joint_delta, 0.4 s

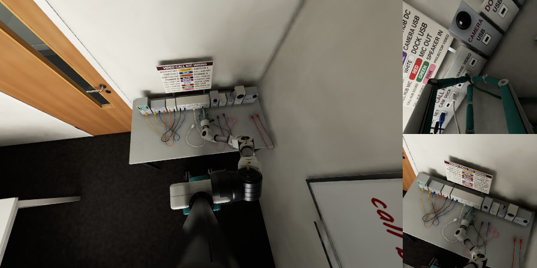R joints 41 25 -97 62 -49 -55 -47, 719 -112 38, 97 -1 -24, -24 0 -97, 14, tips 0 -13 199, 11 6 200, -12 7 199. Torso joints 484. Base. Camera 32 -14 1203, 36 -4 -93, -13 -99 0

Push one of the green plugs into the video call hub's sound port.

R500500500501500500499486t500509497i489494496m511493496
